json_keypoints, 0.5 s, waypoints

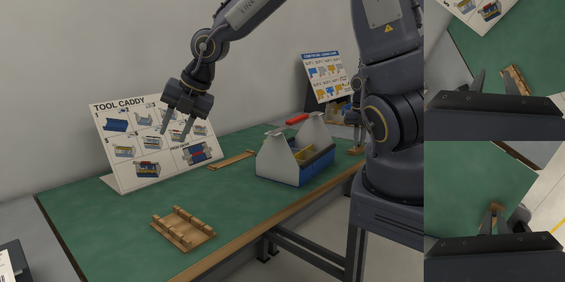R 344 -298 887, 0 0 -100, -84 -54 0, 9. L 478 424 1068, 44 23 -87, -56 -68 -47, 38. Base. Camera -103 781 1253, 74 -60 -30, -65 -76 -6
{"right": {"points": [343.6, -297.4, 1006.6, 355.9, -289.6, 886.6, 331.1, -305.6, 886.6]}, "left": {"points": [425.2, 395.9, 1172.4, 461.7, 404.0, 1054.7, 494.3, 444.0, 1082.1]}, "base": [0.0, 0.0, 0.000]}

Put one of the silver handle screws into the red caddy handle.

{"right": {"points": [336.5, -280.5, 1050.4, 344.8, -275.2, 930.4, 328.1, -286.1, 930.4]}, "left": {"points": [425.0, 395.8, 1172.5, 461.4, 404.1, 1054.7, 494.0, 444.1, 1082.1]}}
